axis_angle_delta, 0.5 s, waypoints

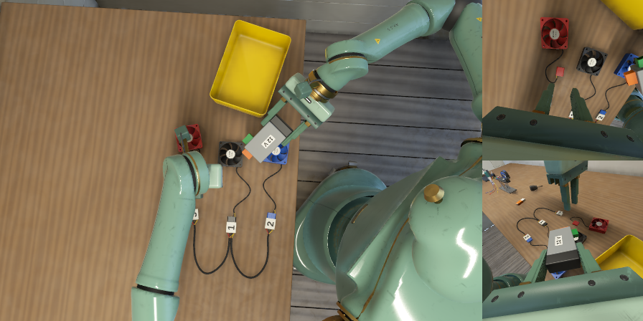R 436 -13 120, 11 83 -55, 99 -10 6, 52. L 504 172 94, 0 -4 -100, -78 -63 2, 32. Camera 402 140 1041, 6 -6 -100, -77 -63 -1

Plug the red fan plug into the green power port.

right position: 0.1 0.0 0.0; rotation: 0.74 -0.07 0.67 0.1; gripper: 4.2
left position: 0.9 -0.1 -5.6; rotation: 0.43 0.15 0.89 3.9
